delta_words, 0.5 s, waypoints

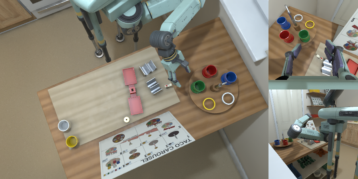R 228 923 221, 50 76 -42, -65 0 -76, 75. Base. Camera 1120, 0 99 17, 100 0 0

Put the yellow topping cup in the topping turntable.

R left 126 down 5 near 43 cw 8
